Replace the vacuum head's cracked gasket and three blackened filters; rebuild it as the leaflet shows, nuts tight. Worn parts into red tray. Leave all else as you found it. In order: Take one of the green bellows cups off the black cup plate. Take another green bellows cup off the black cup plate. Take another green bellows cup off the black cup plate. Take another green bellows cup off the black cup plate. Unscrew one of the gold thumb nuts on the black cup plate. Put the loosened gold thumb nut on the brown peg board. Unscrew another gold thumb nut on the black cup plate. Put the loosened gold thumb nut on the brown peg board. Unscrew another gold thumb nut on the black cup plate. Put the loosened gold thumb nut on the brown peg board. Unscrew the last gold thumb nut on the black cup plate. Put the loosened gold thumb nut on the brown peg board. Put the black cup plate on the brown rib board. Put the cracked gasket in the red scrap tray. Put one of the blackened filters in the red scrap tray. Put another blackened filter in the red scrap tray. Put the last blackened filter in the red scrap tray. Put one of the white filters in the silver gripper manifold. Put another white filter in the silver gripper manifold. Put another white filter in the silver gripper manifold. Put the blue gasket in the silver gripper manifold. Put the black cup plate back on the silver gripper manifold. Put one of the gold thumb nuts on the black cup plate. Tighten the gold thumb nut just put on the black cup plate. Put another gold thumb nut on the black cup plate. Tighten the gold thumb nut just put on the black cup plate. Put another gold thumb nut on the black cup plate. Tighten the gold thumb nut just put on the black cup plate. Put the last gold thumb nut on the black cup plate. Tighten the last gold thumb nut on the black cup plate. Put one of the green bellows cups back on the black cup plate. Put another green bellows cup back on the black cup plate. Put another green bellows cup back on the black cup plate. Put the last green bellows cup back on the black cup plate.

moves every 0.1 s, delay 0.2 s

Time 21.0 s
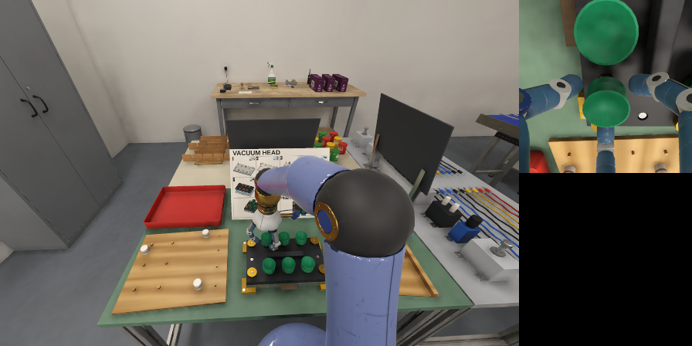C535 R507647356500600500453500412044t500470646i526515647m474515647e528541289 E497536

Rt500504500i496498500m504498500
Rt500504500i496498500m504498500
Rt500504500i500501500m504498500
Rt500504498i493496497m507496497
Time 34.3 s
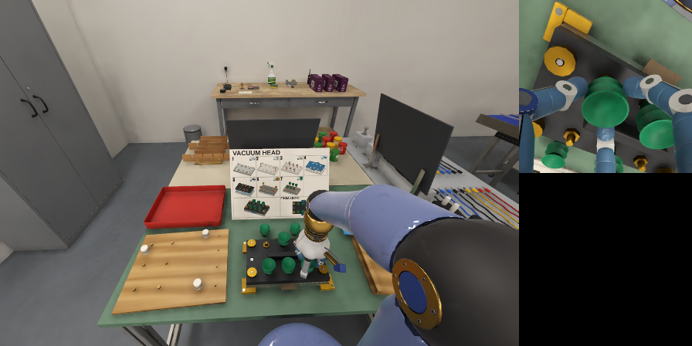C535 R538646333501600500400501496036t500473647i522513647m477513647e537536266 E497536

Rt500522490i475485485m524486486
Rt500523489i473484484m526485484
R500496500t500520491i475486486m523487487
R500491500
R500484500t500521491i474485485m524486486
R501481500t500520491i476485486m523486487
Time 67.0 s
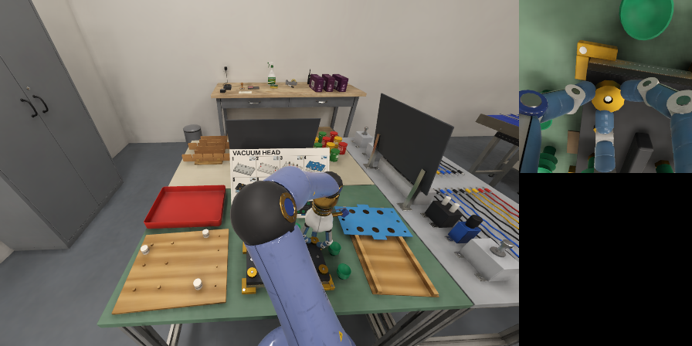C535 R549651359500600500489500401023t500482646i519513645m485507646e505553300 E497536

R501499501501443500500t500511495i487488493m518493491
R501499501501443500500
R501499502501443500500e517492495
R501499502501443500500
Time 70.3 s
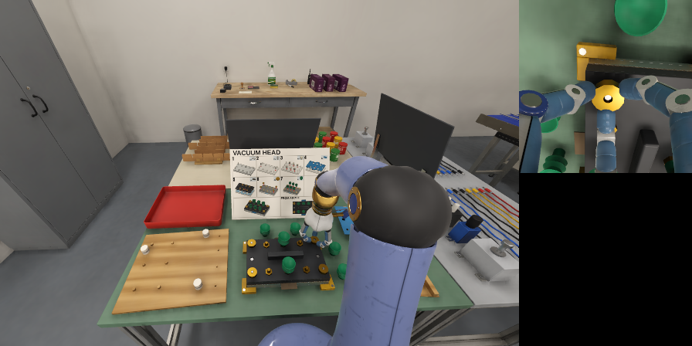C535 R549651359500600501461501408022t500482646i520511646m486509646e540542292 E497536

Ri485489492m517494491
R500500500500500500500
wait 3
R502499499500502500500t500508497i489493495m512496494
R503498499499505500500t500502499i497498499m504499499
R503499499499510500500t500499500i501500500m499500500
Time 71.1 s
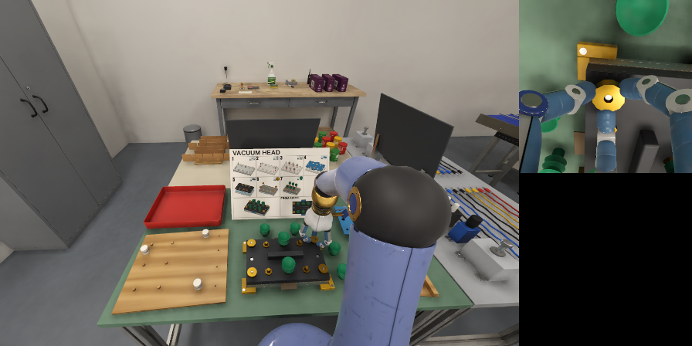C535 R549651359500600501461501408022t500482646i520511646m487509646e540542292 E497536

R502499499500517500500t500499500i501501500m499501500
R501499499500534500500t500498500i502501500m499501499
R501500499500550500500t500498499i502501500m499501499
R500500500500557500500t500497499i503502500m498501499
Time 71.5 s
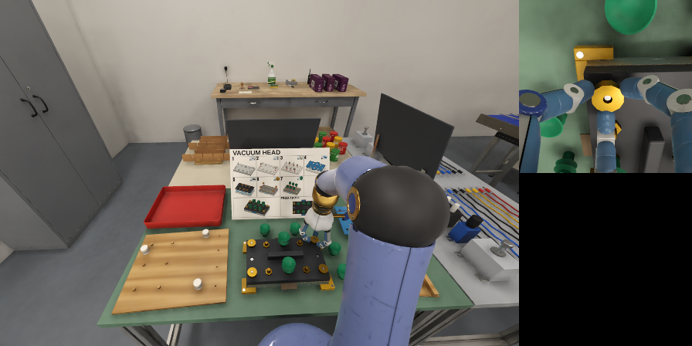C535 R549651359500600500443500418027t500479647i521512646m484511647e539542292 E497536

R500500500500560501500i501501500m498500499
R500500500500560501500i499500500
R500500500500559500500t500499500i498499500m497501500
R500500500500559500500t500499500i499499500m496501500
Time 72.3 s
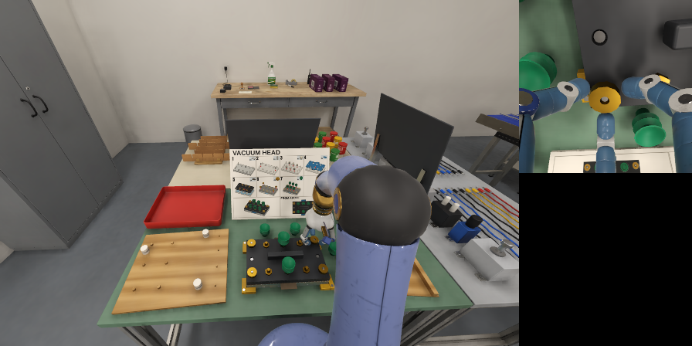C535 R549651359500600500429500571034t500475646i522512646m478513646e533542293 E497536

R500500500500559500500i500501500
R501500499500560501500
R500500500500559501500
R500500500500559500500
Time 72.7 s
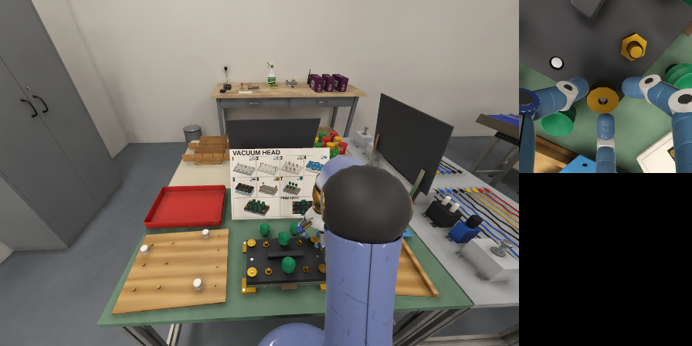C535 R549651359500600500511500599036t500474647i522513647m478513647e530543294 E497536

R500500500500560500500
R500500500500559500500e487503503
R500500500500559500500
R499500500500559500500
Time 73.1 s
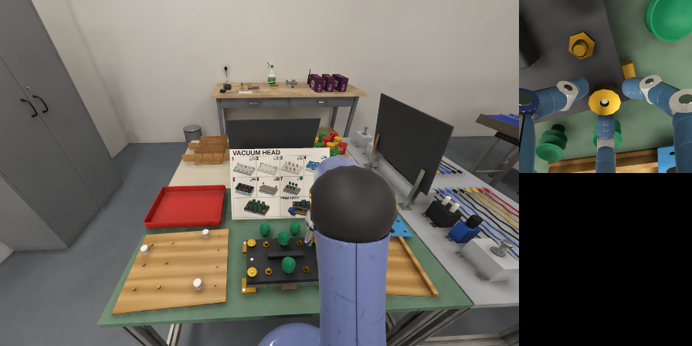C535 R549651359500600500584500554036t500474647i522513646m478513647e525544295 E497536

R500500500500558500500
R500500500500560500500
R500500500500559500500e481507504
R500500500500559500500
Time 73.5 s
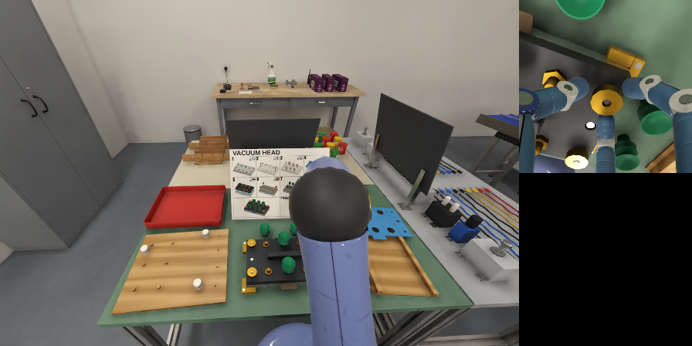C535 R549651359500600500595500468036t500474647i522513646m478513647e520546296 E497536

R500500500500559500500
R500500500500559500500
R500500500500559500500
R500500500500559500500
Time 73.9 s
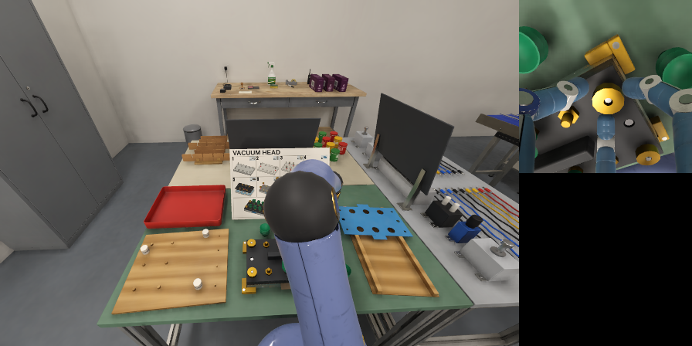C535 R549651359500600500535500406036t500474647i522513646m478513647e511549298 E497536

R500500500500554500500
R500500500500535500500
hold
hold
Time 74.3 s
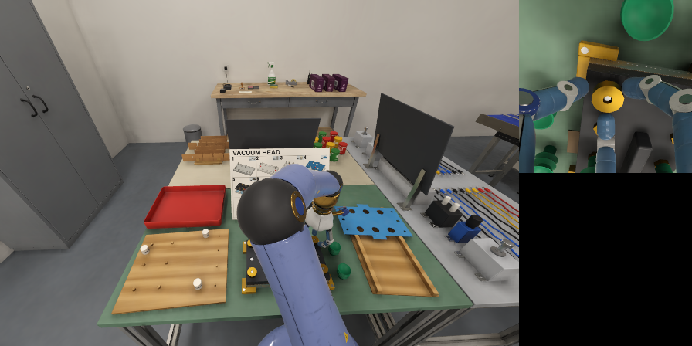C535 R549651359501600501455501411036t500474647i522513646m478513647e502554301 E497536

hold
Rt500504500i498499501m503498500
Rt500506500i496498501m505497500
Ri496498500m505497500
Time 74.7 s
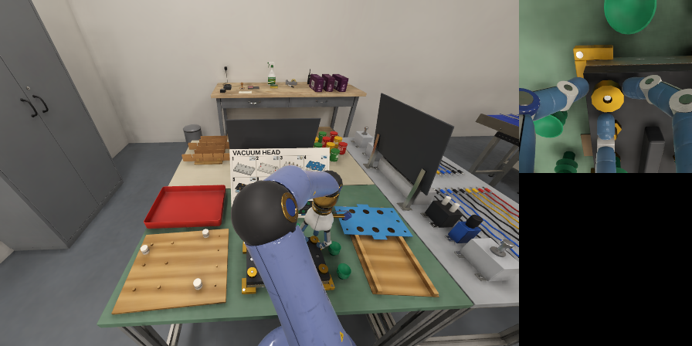C535 R549651359500600500451501413035t500475647i522513646m478513647e502555301 E497536

Rt500506500i495497500m505497500
Rt500501499i499499499m505497499
Rm505497499
Rt500503499i497498499m501499500
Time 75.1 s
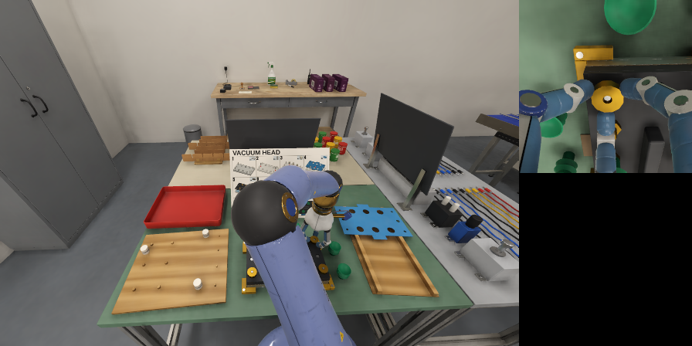C535 R549651359500600500452501413026t500479647i520512648m484510647e502555301 E497536

Rt500509497i490494496m506496497
Rt500512496i485491494m511493494
Rt500512495
R500500500500497500500
R500500500500477500500
R500499500500456500500
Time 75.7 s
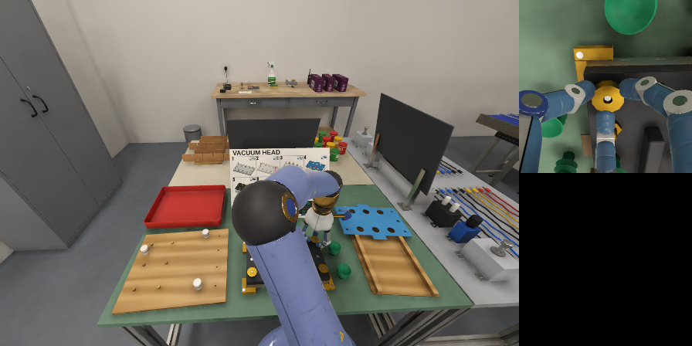C535 R549651359501600500452501412023t500481647i519511647m485509646e503554301 E497536

R500499500500446500500i487490493m513495494
R500499500500444500500t500512495i486488492m515494492
R500499500500444500500t500513494i484486491m517494491e519490495
R501499501501445500500i484486490m518493490
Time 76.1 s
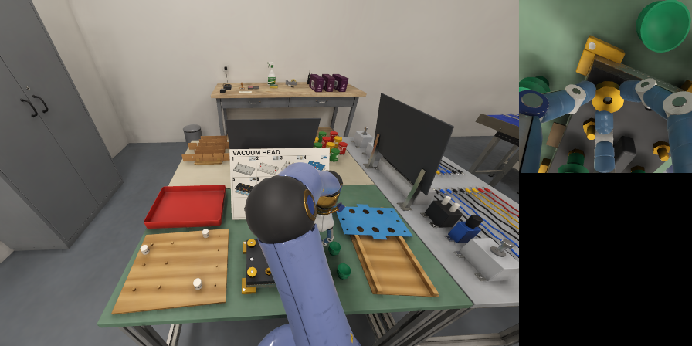C535 R549651359500600500515500401023t500482646i518513647m484508646e511549298 E497536

R501499501501443500500
R501499501501443500500i484485490
R500499502500445500500
R500499502500445500500i485485491m519494491
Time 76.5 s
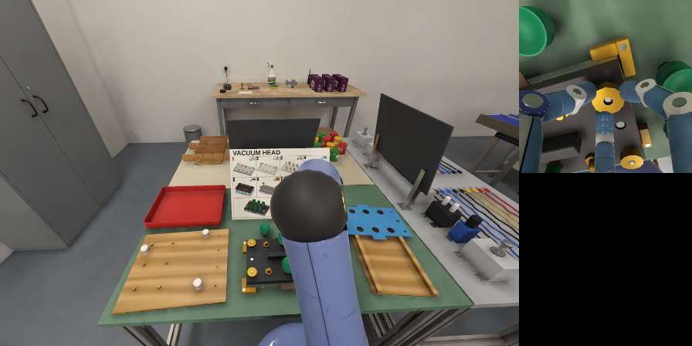C535 R549651359500600500584500446022t500482646i517513647m484508646e519546296 E497536

R500499503501444500500
R500499503501445500500
R500499503500445500500i487485491m520495490
R500499503500444500500
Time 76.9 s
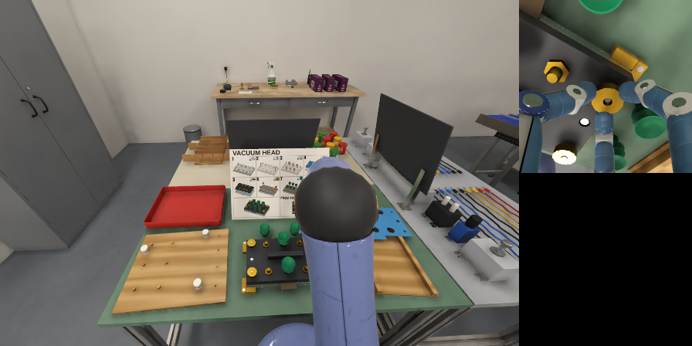C535 R549651359500600500596500527022t500482646i517512647m483508647e525544295 E497536

R499499503501443500500
R499499503501444500500m521496490
R498499503500444500500
R498499503500444500500
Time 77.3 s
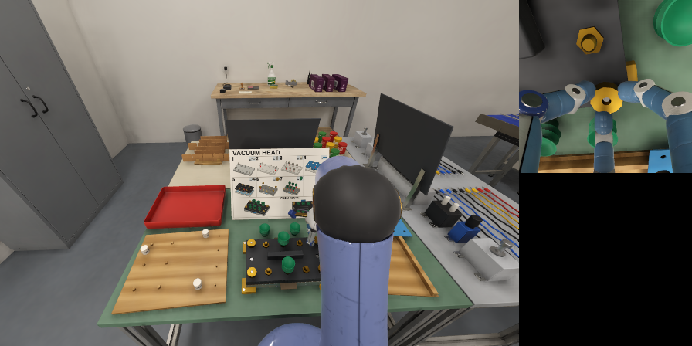C535 R550651359500600500544500590022t500481647i517511647m483507646e530543294 E497536

R498499502500444500500
R497499502500444500500e504500499
R497499501500444500500m520498491
R497498501500444500500
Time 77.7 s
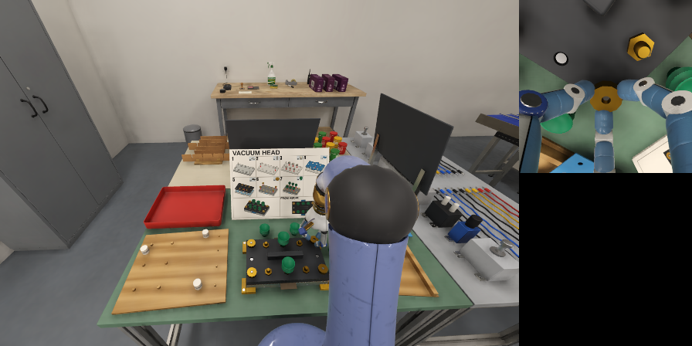C535 R550651359500600500462500593022t500480647i518510647m484507646e533543293 E497536

R498498500500445500500
R498499500500445500500
R498499499499443500500t500515493m517496491
R498498499499444500500
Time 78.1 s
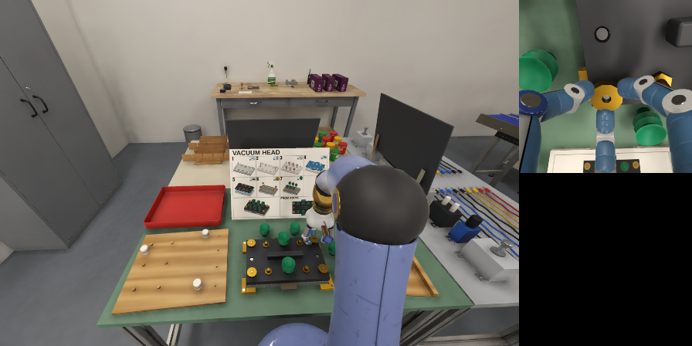C535 R550651359501600500406501533022t500480647i520509647m486509646e536542292 E497536

R499498499500445500500
R499498499500445500500
R500497499500444500500
R500496499500447500500t500514494i482488491m516494492
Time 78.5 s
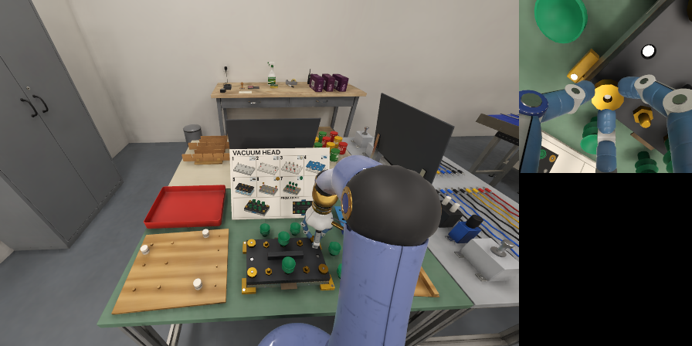C535 R549651359501600500412501452022t500481647i520510647m487509646e539542292 E497536

R501496499500467500500
hold
hold
R501500499500500500500i481488490m515492492
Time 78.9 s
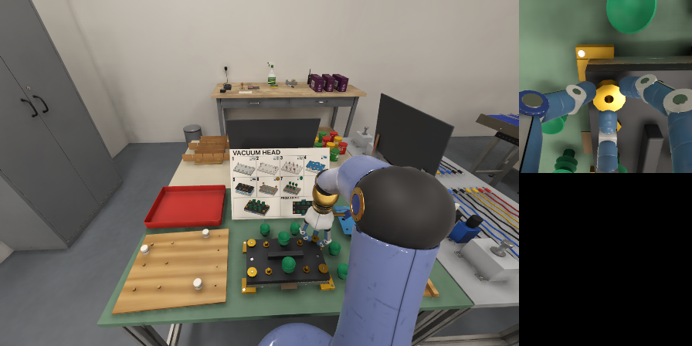C535 R549650359500600500456501410022t500482646i521510647m487510646e540542291 E497536

hold
Ri480488489
hold
hold
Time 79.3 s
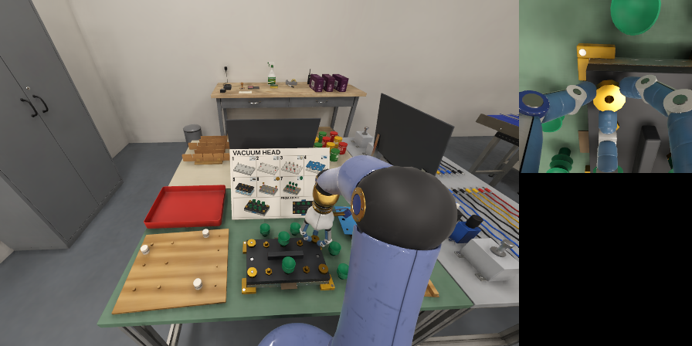C535 R549650359500600501457501410022t500482646i521511647m487510646e540542291 E497536

hold
R501496500i481489490m515492491
R500490500
R498477499500505500500
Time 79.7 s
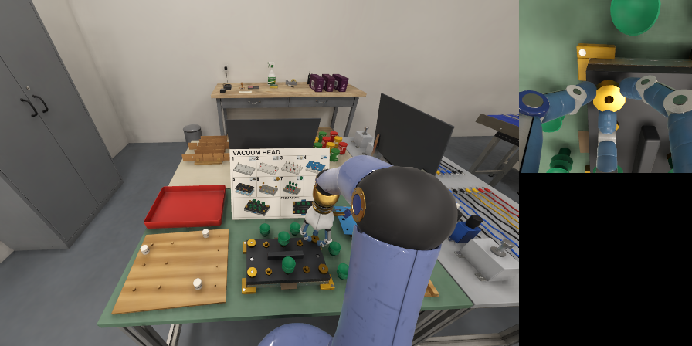C535 R549649359500600501457501410022t500482646i520511647m486510646e540542291 E497536

R494465498500511500500t500512495m514492492
R475468496499525500500t500509497i485491493m511495495
R453481494499541501500t500510496i483490492m512494494
R439492494500550501500t500512494i480489490m514493492
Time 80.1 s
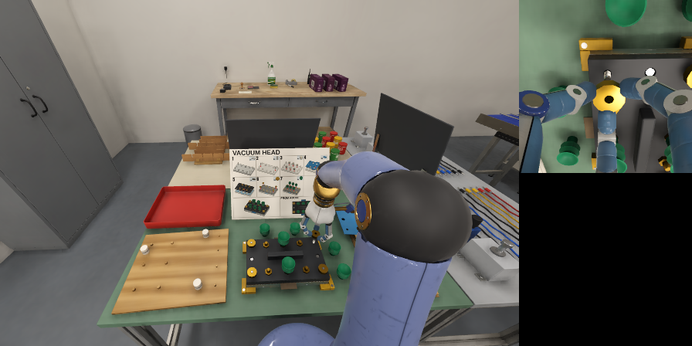C535 R547638359500600501446501416022t500482647i520511647m486509646e538540284 E497536

R436497493500552501500t500513493i479489489m515492491
R435500492499553501500t501513494
R436501492499552501500i481488490
R436500492500552501500
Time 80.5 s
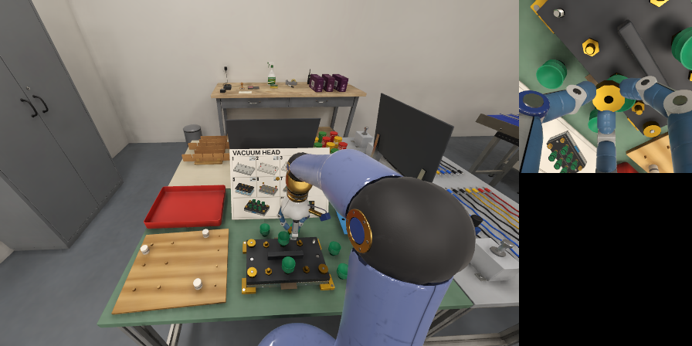C535 R521635356501600501403501475022t500482646i520512647m486509646e532539282 E497536

R436500492500552501500
R435500492500552501500e476505509
R434500493500553502500e473507509
R434500492500553502500
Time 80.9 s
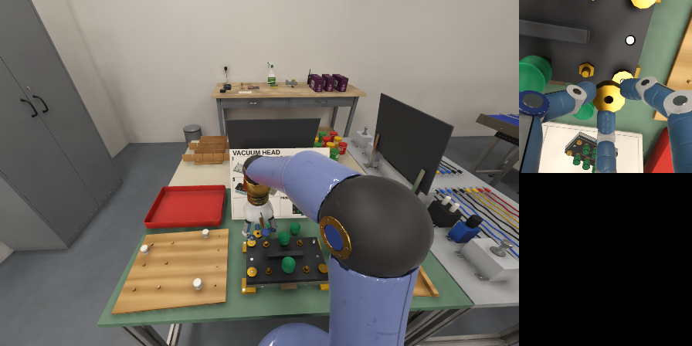C535 R493635352501600500413501550022t500482646i520512647m486509646e524541285 E497536

R437501492500552501500
R443513493500550501500m516494492
R454530495500545502500
R472543498500531502500
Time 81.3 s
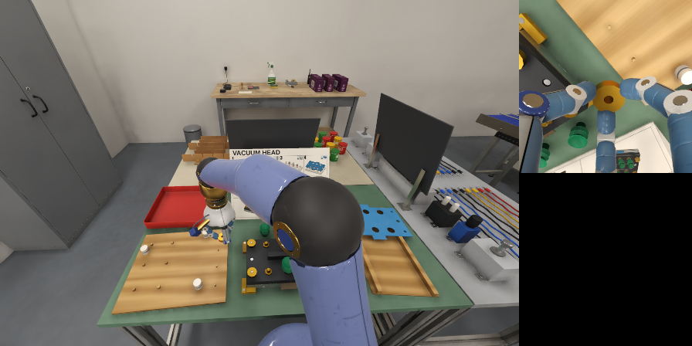C535 R465636349501600499474501597022t500482646i520512647m486509646e511546290 E497536

R489549499501513501500
R499543500501503501500
R502531500
R501517501
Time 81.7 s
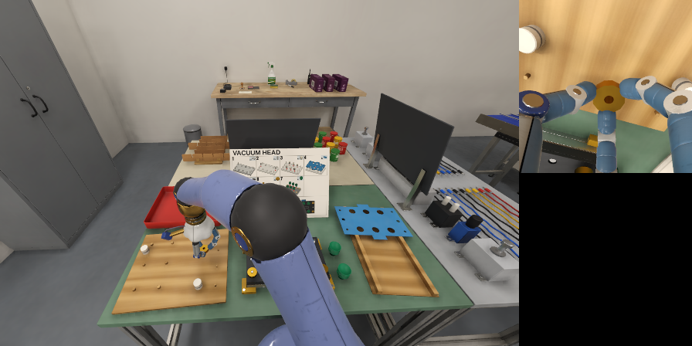C535 R455654348501600500511500599022t500482646i520511647m486510646e502552295 E497536

R501507500
Rt501512495i481490490m514493493
Rt501508497i485492493m509495496
Rt501507497i486493494m509496496
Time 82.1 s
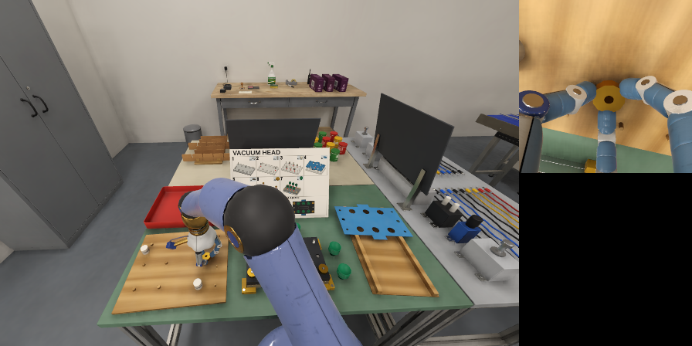C535 R455661348500600500511500599022t500482646i520511647m486510646e501553297 E497536

Rt500503499i494496498m505498498
R500500501500502500500t500500499i501499500m501500500
R500500501500503500500t500499500i501500500m500501500
R500500500500503500500t500499500i502501500m499501500
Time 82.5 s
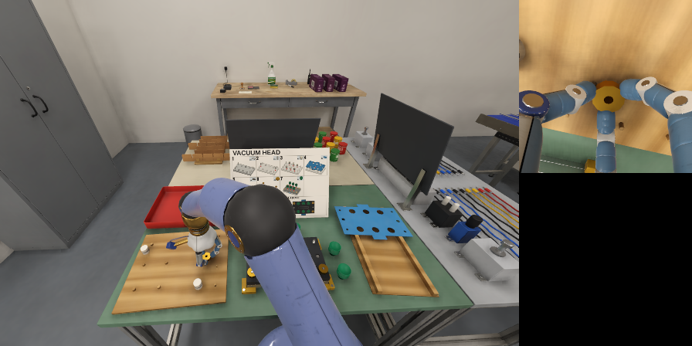C535 R455660348500600500511500599024t500481647i520512647m485509646e501553297 E497536

Rt500499500i502501500m499502500
R500499500t500497499i503502499m497502499
R500492500t500492499i505503499m493504499
R501482500t500493500i502501499m493503500
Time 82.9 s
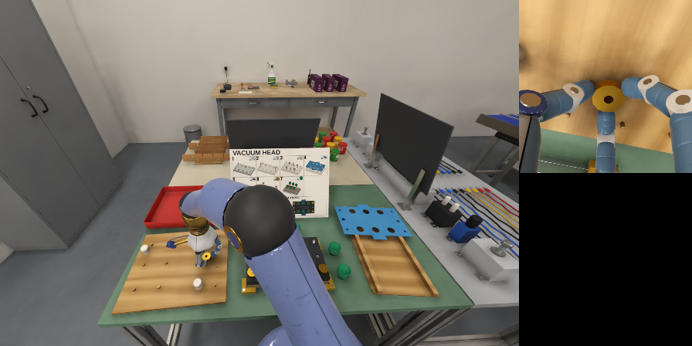C535 R455660348500600500515500599028t500479647i522513648m484511647e501553296 E497536

R502472499500507500500
R504464498500518500500i499499500
R514468494499532500500
R527478489499545500500
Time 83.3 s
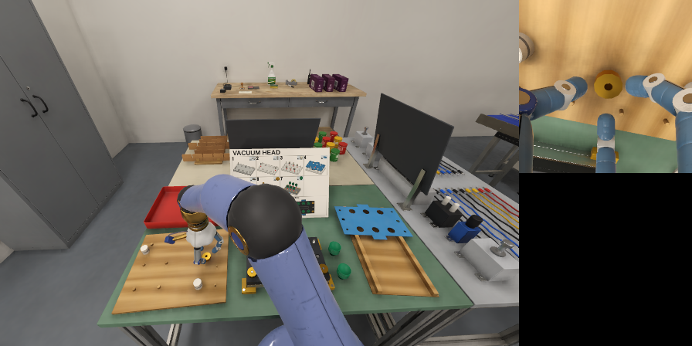C535 R456651348499600500522500597039t500472647i525514646m477514646e504549292 E497536

R535488485499552500500i499500500
R537494483500553499500
R538498483499554499500
R538499484499553500500
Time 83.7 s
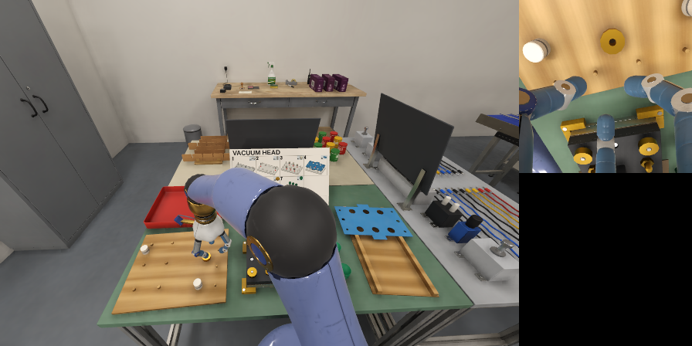C535 R468643343499600500579501562039t500472647i524514647m477514646e513543282 E497536

R538498484499553500500
R538498483500553499500
R535499485499548499500
R530499487499541499500
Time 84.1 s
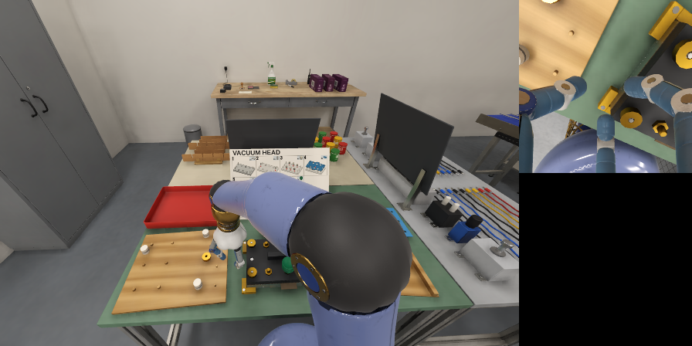C535 R484642335499600500599501486039t500472647i524514647m477514646e524538274 E497536

R519499492500527499500
R507499497500511499500
hold
R500500500
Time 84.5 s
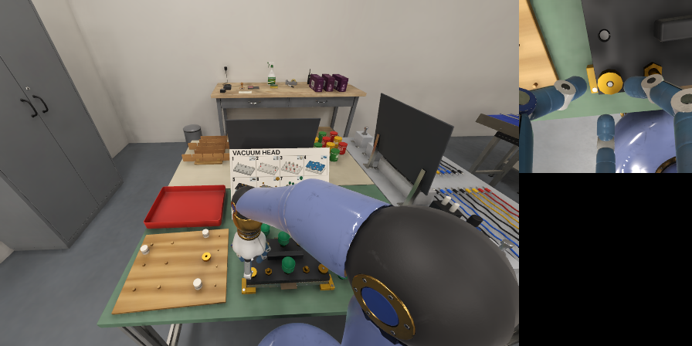C535 R495642331499600501579501439039t500472647i524514647m477514646e530537270 E497536

R500500500500500500500t500501500i499499500m500499500
R500508499500503500500t500503499i496498499m503498499
R501519499500507500500t500501500i500499500m500499500
R501524498500508500500
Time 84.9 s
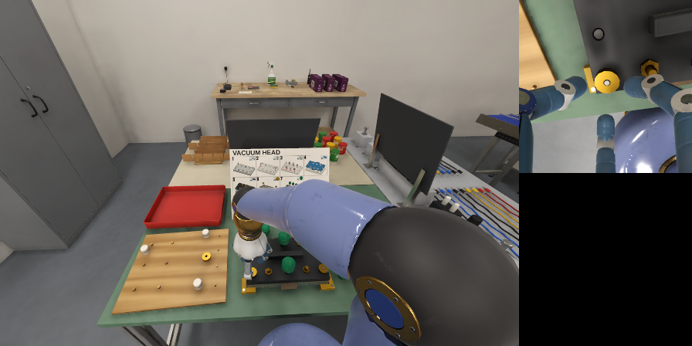C535 R495642331500600500579500438038t500472647i523514646m477513646e530537270 E497536

R501522498500507500500i501500501
R501514499500505500500
Rm500501500
hold
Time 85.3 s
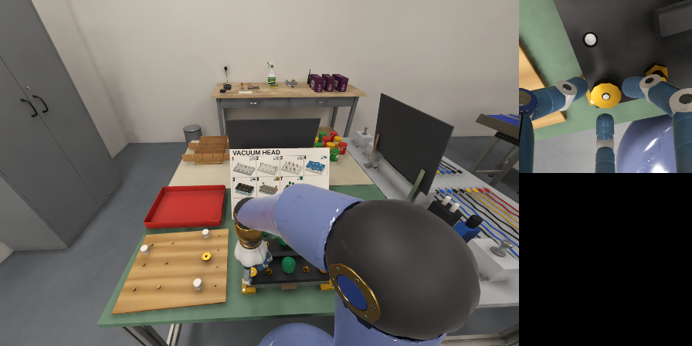C535 R495651330500600500572500430037t500473647i523513647m477513646e525538274 E497536

R500500499
Rt500501500i498499499
Rt500505500i495497499m504498500
hold
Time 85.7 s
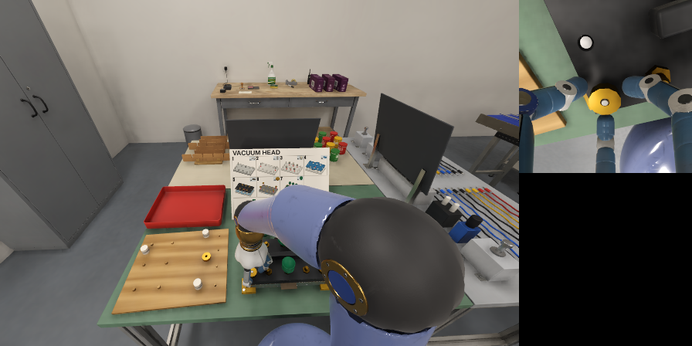C535 R495652330500600500571500429037t500473647i523513647m477513646e525538274 E497536

Rt500505500i496498500
Rt500505500i496498500m504498500
Rt500500499i496498500m504498500
Rt500499499i500501500m504498500
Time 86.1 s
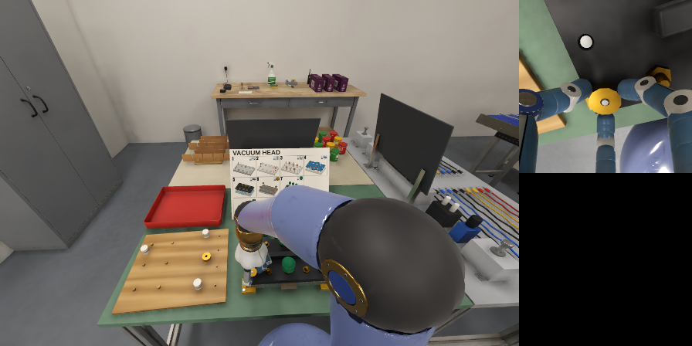C535 R495652330500600500571500429028t500478647i519510646m481512646e525538274 E497536

Rt500503499i498499499m501499499
Rt500509497i492495496m507496496
Rt500512496i487493494m511493494
R500500500500499500500
R500499500500482500500
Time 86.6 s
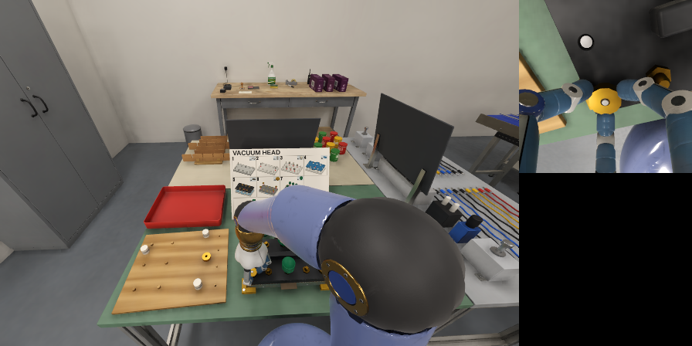C535 R495652330500600500571500429024t500479646i517510646m483510646e525538274 E497536

R500499500500459500500m511494495
R500499500500445500500t500510496
R500499500500442500500t500512495i487492493m514494493
R500499500500442500500t500513495i485490492m515492492
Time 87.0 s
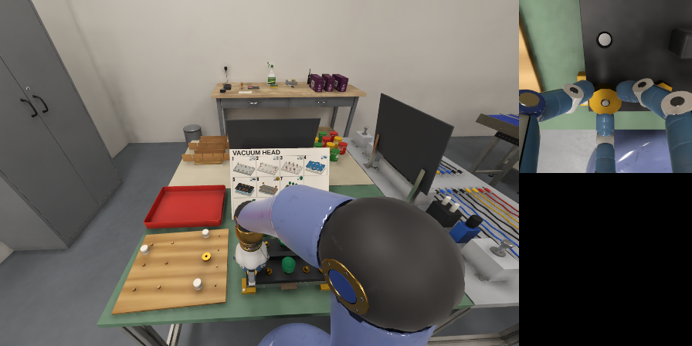C535 R495652330500600500597500474024t500480646i517510646m483510646e525538274 E497536

R500499500500441500500t500514494i484490491m516492491
R501499500500441500500t500513494
R501499500500442500500
R500499500500442500500m516492492
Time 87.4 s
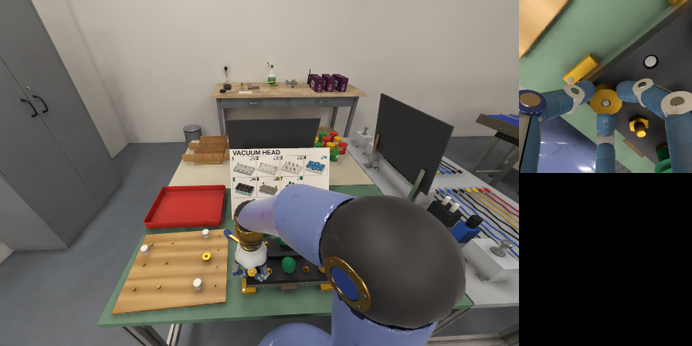C535 R495652330500600500581500558023t500480646i516510646m483510646e526538274 E497536

R500499500500441500500
R500499500500441500500
R500499500501441500500
R500499500501441500500
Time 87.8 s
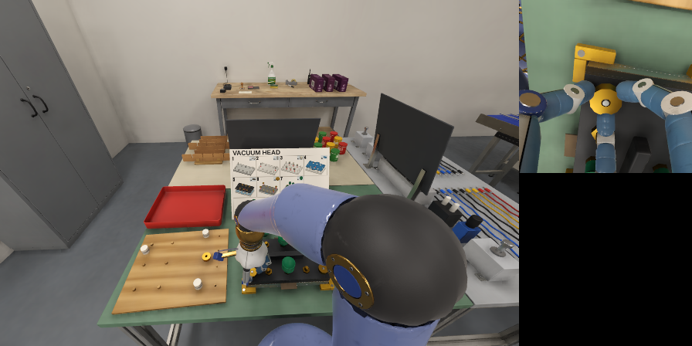C535 R495652330500600499507501600023t500481646i516510646m483510646e527538275 E497536

R500499501500441499500
R500499501500441499500
R500499501500441500500
R500499500500441500500
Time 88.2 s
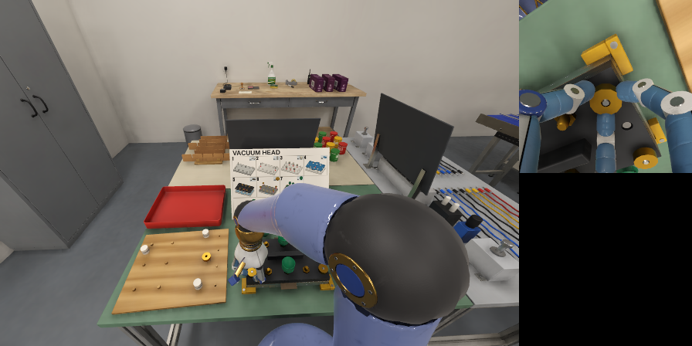C535 R495652330500600500427500569023t500480646i516510646m483510646e527538275 E497536

R500499500500441500500
R500499500500441500500
R500499500500441500500i484491491m517493492
R500499500501441499500
